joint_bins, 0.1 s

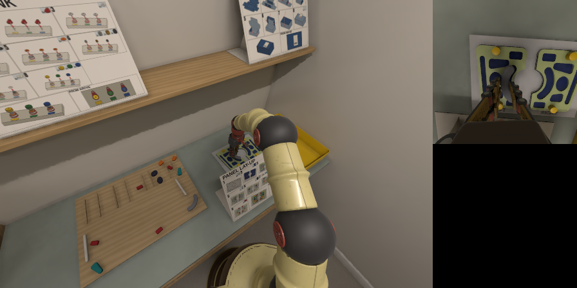R joints -18 35 29 70 1 47 -34, 678 211 62, -1 1 -100, 77 -64 -1, 21. Torso joints 257. Base. Camera 56 209 904, 63 12 -77, 19 -98 0

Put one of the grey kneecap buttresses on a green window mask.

128 129 128 128 128 128 128 22 128 128 128 128
